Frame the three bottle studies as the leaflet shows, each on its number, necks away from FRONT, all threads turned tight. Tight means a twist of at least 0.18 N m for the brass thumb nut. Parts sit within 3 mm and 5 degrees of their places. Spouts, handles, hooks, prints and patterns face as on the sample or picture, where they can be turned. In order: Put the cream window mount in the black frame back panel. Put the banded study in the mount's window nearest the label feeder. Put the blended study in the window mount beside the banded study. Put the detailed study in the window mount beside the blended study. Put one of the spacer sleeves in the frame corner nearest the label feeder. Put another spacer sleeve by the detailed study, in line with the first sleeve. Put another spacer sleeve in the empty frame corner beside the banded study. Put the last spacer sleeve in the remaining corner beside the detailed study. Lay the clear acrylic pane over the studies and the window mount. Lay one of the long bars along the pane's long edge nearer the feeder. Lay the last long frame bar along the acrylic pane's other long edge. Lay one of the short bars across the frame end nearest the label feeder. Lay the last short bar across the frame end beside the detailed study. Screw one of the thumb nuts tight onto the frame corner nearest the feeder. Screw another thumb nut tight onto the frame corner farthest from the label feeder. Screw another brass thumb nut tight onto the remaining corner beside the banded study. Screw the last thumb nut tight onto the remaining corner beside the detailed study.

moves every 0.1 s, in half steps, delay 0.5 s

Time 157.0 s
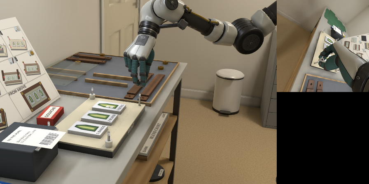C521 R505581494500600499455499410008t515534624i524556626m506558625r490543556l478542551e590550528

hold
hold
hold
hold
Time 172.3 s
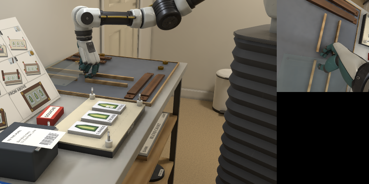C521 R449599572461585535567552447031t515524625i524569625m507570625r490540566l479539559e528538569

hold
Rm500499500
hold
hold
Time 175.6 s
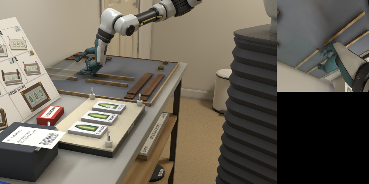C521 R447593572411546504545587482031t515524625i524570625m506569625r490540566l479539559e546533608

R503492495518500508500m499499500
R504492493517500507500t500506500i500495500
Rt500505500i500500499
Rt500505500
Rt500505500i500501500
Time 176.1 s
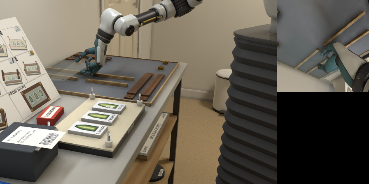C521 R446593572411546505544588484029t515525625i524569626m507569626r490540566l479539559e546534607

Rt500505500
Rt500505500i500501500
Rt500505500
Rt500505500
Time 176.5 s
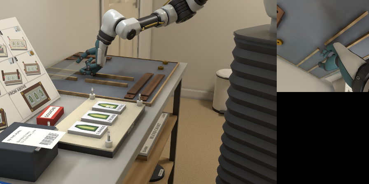C521 R447592572410542509541591490021t515532625i524567625m506569626r490540566l479539559e548538605

Rt500503499i500499500m500499499
Rt501510496i499494499m500493498r500500499l500500499
Rt502523489i498487497m500486495r500500497l500500498
Rt505533479i497480493m499481491l501500497
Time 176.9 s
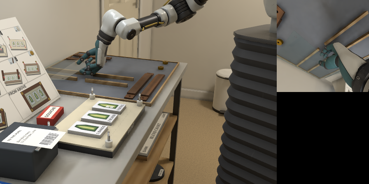C521 R447592572410542509541591490016t515538625i524569625m506569626r490540566l479539559e548538605

Rt505529480i498483493m499483492r500500497
Ri498482493m499482491r500500497l501501497
Rt505527482m500483492r500500497
Rr500500497l500500498
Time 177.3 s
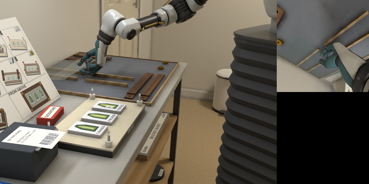C521 R447592572410542509541591490000t516549621i523564624m506564624r490540565l479539558e548538605

Rr500500497l500500498
hold
hold
R504492498504500514500r500501498l500501499
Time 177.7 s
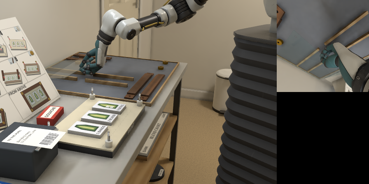C521 R447592572410542509541590490000t516552620i523563624m506563624r490540560l479540555e548538605

R508486498506502529500
R511482497508502537500
R511478497509500540500t504527482r499501499l500501499
R509474496511500541500
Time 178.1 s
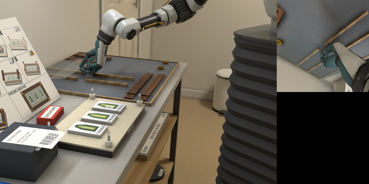C521 R447592572410542509541590490000t516552620i523563624m507563624r491540558l479540553e548538605

R509474496511502541500
R509462496509502540500r500502499
R509452496507500539500
R508440495506498536500t503530480i498483493m499485493
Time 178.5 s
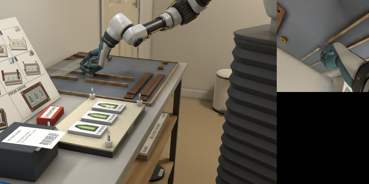C521 R448589571403522511521598495000t517551620i523563624m507562623r490541557l478541552e553541607

R506436497505500535500
R504432498504500533500
R508436498504500533500
R518446492504500525500
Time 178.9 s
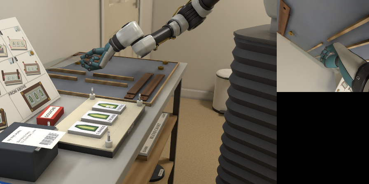C521 R449581571401496512495600500000t517550621i523563624m507562623r490543556l478541551e559545608

R538462487503500518500
R566478478503500511500
R593488471
R605496467
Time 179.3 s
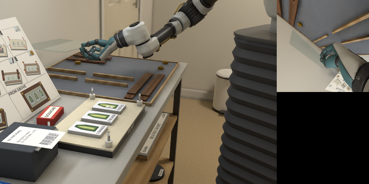C521 R450569571404474512474597503000t517550621i523562624m507562623r490543556l478541551e560541611

R603496468
R578496474
R553496480
R526498487
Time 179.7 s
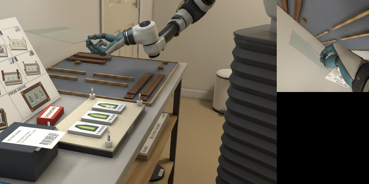C521 R462564567407466511466594504000t517550621i523562624m507562623r490543556l478541551e564540615

hold
R501498498
hold
hold
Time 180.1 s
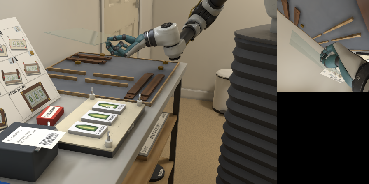C521 R478563563407466511466594504000t517550621i523562624m507562623r490543556l478541551e576546614

B498502504
B492507516
B483515534
B475522551
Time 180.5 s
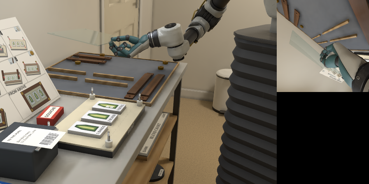C521 R479564562407466511466594504000t517550621i523562624m507562623r490543556l478541551e577547614

B468527563
B465530569
B465530570
B468527564
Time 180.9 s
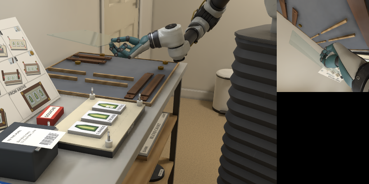C521 R481564556406466507467594503000t517550621i523562624m507562623r490543556l478541551e577547612

B473523554
B481516538
B491508520
hold
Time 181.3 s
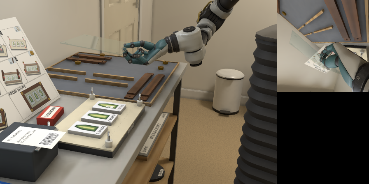C521 R497563529407466490466594496000t517550621i523562624m507562623r490543556l478541551e580547602

hold
hold
hold
hold
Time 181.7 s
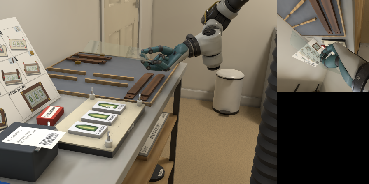C521 R508563515408466479467594492000t517550621i523562624m507562623r490543556l478541551e582547597

hold
hold
R499498497499500502500
hold
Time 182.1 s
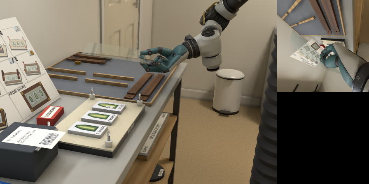C521 R507564514408466479467594492000t517550621i523562624m507562623r490543556l478541551e581547597

hold
R497496477499504502500
R495496453501508503500
R490496422499514502500
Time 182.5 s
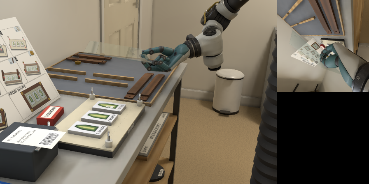C521 R508564515408466479467594492000t517550621i523562624m507562623r490543556l478541551e582547597

R485498399502516501500
R483498383500518500500
R483498379502518501500
R482496380500520500500
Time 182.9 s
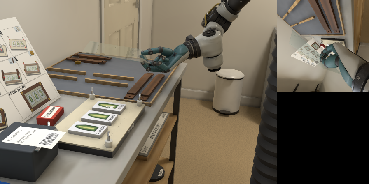C521 R507564511408465481466594492000t517550621i523562624m507562623r490543556l478541551e586554591

R481496382500520500500t502530479i498484494m498486494
R484494386500518500500
R485494399499516502500
R490494422499512502500
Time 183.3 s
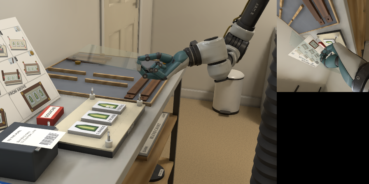C521 R503564491406466493466594497000t517550621i523562624m507562623r490543556l478541551e596571557

R494496450499508502500
R500496477500504500500
hold
R502494501
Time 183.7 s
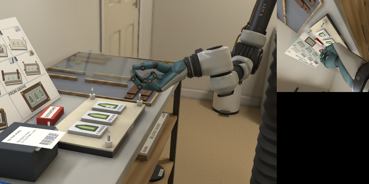C521 R500564469406466505466594502000t516550621i523563624m505562623r490543556l478541551e596568525

hold
hold
hold
hold
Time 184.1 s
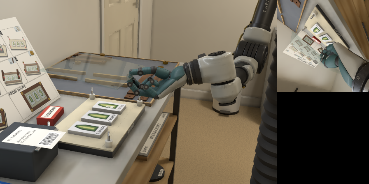C521 R499564462406466509466594503000t516550621i523563624m505562623r490543556l478541551e595565517

R502512501503502495500
R501528503504502489500
R501544503506504482500
R501550503505504480500
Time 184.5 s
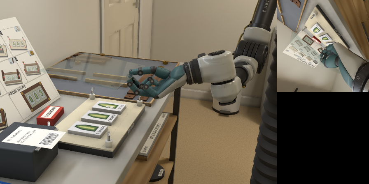C521 R499564462406466509466594503000t516550621i523563624m505562623r490543556l478541551e595565517

R501548503504504481500
R501544503503504483500
R502538501
R502532501
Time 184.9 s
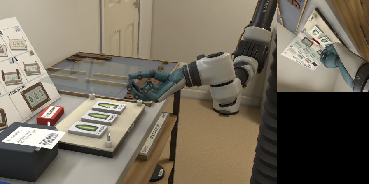C521 R498571462404474510475597506000t516550621i523562624m505562623r490543556l478541551e594565516

R503526502500500500500
R503520502
R503510502
hold
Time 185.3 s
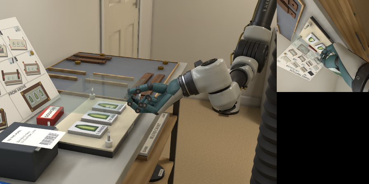C521 R498581463402484511485598509000t516550621i523562624m505562623r490543556l478541551e594563514

hold
hold
R502496501
hold
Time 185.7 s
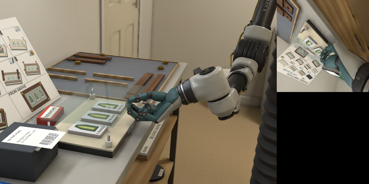C521 R498585463402484512485599508000t516549621i523562624m505562623r490543556l478541551e594563514

hold
hold
hold
hold
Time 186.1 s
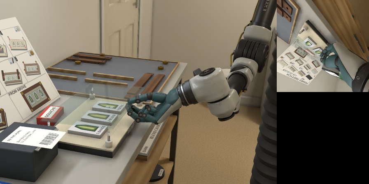C521 R498585463402484511485599508000t516549621i523562624m505562623r490543556l478541551e594563514

R503494502
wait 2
R502494501
hold
Rt502531479m500487495
R503498502
R503502502501500503500
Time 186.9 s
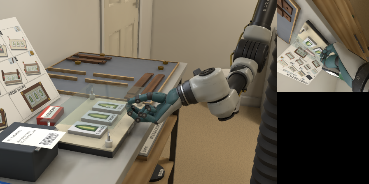C521 R498585463402484511485599508000t516549621i523562624m505562623r490543556l478541551e594563514

R503506502
R503506499
R503506499
R502508501
R503508502
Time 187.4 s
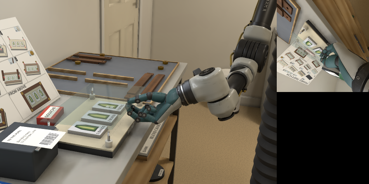C521 R498585463402484512485599508000t515550621i523562624m505562624r490543556l478541551e594563514

R503506502
R502504501
R502500501
hold
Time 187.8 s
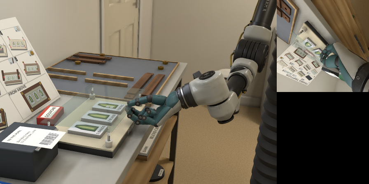C521 R498587463402484511485598509000t515550621i523562624m505562624r490543556l478541551e594563514

hold
hold
hold
hold
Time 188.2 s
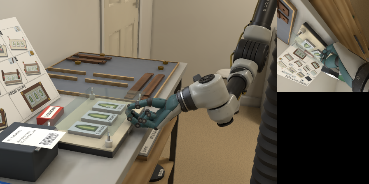C521 R498590463402484511485598509000t516550621i523563624m505562624r490543556l478541551e594563513

hold
Rt501517491i499491497m501493497
Rt500499500i500499500m500499500
Rt500498500i500502500m500502500
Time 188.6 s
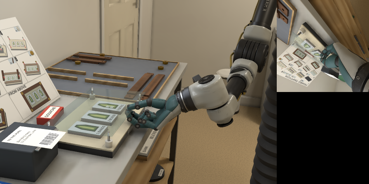C521 R498590463402484511485598509000t516550621i523562624m505562624r490543556l478541551e594563514

Rt499497500i500504500m499504500
Rt499484501i500510501m500510501r500499502l500499502
Rt499479502i501512501m501512501r500496503l501497503
Ri501510501m501512502r500499505l501498505
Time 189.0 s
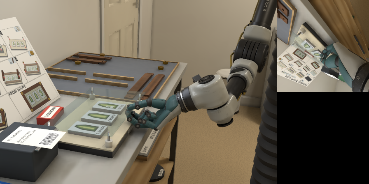C521 R498590463402484511485598509000t516549621i523563624m505562624r490543556l478541551e594563514

Rt500491501i501501500m502512501r500499503l500499503
Ri500495500m502512502r500501505l500500502
Rt500498501i500493500m502512502l500500502
R502502504497502494500m501512502r500501503
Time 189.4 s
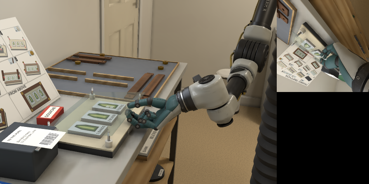C521 R498589463402483511484598509015t515538623i523570625m505567624r490542557l478541552e594563513

R503500506491500481500i500496500r500500502l501500502
R504498505488500470500m501512501l501500502
R502498504488502465500i500497500
R502498501489506463500i500497500r500499501l500500501
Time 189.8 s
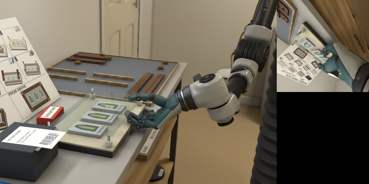C521 R498588462402483511484598508032t515525624i524573625m506571624r490541562l478539556e593563513

R500500500493508461500
R500500500493508461500m500506501
R498500499495508462500i500497499
R497498501495508462500m499502501
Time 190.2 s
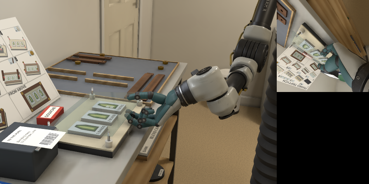C521 R498589463401500512500600501034t515524625i524570626m507577625r490541565l479539559e592563514

R497500501493508461500m499501500
R497500501492508463500m499500500
R497500501491510464500i499499500m500499500
R497500501492510463500
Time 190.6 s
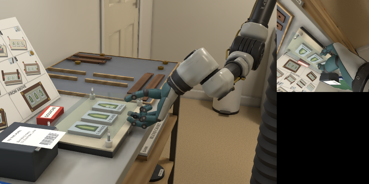C521 R498590463404523516523597495036t515524625i524570626m507580626r490540566l479539559e587559511

R497500501490508462500i499500500m500499501
R500498500491506467500
R505498499494506475500
R513498498496504486500m500501500
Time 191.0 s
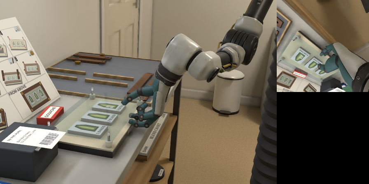C521 R497592463416550520549586488034t515524625i524568625m506578626r490540566l479539559e579553508

R517496498m500500499
R520488498498500499500i501500499m500498499
R521472496i501501500m500495500
R522450494m500494500
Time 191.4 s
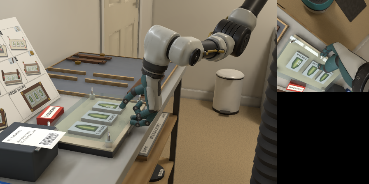C521 R497594463430569520566573481033t515524625i523569626m506576626r490540566l479539559e572546506

R525432494
R525430494
R521440496
R514462499
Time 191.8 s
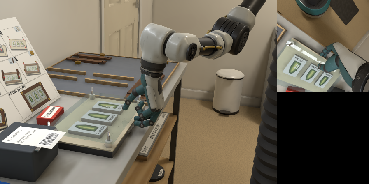C521 R500593462432571520568571480033t515524625i523568625m506575625r490540566l479539559e573547506

R507480500
hold
hold
R502496501
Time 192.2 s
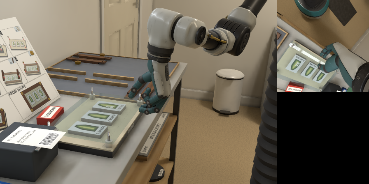C521 R504581461432571520568571480031t515524625i524570625m506570625r490540566l479539559e573547505

R501496503t500496500i500503500m500504500
R496494519499500495500
R488492540497500489500i500503500m500503500
R481488568492500482500
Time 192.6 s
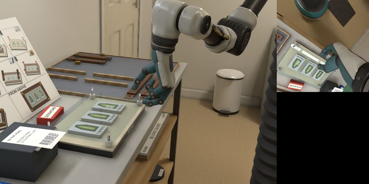C521 R505578461432571520568571480031t515524625i524570625m506570625r490540566l479539559e573547505

R476488588489498475500
R476486604488498472500
R481484612488496470500
R492484612487494467500
R502482610488492465500
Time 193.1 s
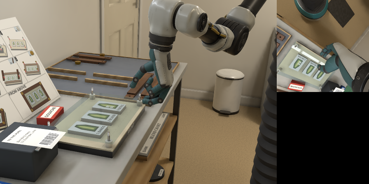C521 R503577467437575519572566478038t514520625i524573625m506573625r490540566l479539559e569547511

R515484604489490463500
R525482596491490464500
R537484582494488464500
R547484574495488465500
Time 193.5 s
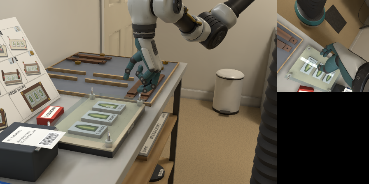C521 R499576485450586512582551476038t514520625i524573625m506573625r490540566l479539559e555543536

R554486562496488463500
R556486551499488467500
R549490536500490472500
R538492522501494479500
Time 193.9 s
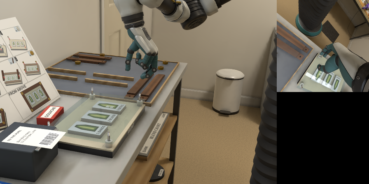C521 R503574504471596503593529479038t514520625i524573625m506573625r490540566l479539559e547530562

R522496510
hold
hold
hold
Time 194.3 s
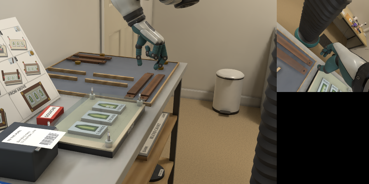C521 R513572515493600500599507487038t514520625i524573625m506573625r490540566l479539559e544516574

hold
hold
hold
R503498499
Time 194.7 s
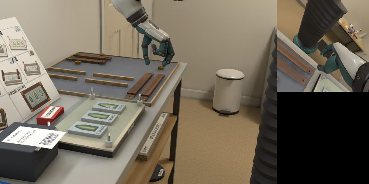C521 R517572517499600500599501489038t514520625i524573625m506573625r490540566l479539559e544514575

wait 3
B501497495
B502490481
B504480463
B505473449
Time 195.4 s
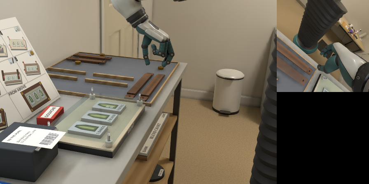C521 R517572517500600500599500489038t514520625i524573625m506573625r490540566l479539559e544515575

B506471445
B505474451
B504483468
hold
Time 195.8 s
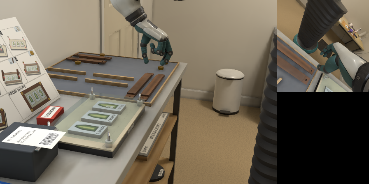C521 R514571525499600501599501484038t514520625i524573625m506573625r490540566l479539559e543515581

hold
hold
hold
hold
